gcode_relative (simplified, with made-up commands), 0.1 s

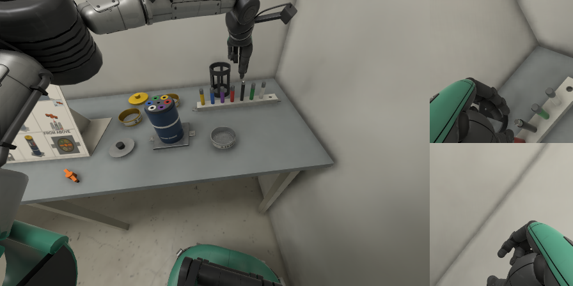R 481 -96 686, 58 0 -82, 82 -1 58, 17, tips 15 24 124, 15 70 126, 6 43 74, -10 40 66, -22 39 60. L 705 49 138, -1 1 -100, -100 -4 1, 21, tips 15 -29 124, 24 -65 125, 6 -65 125, -10 -40 66, -21 -39 59. Base. Head 13 38. Camera 187 19 387, 60 18 -78, 22 -97 -5

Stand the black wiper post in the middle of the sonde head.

T1 G91 G1 X0.0 Y0.0 Z0.0 A0.0 B0.0 C0.0 S17.6
T2 G91 G1 X-0.2 Y-2.4 Z-6.7 A0.0 B0.0 C0.0 S21.0
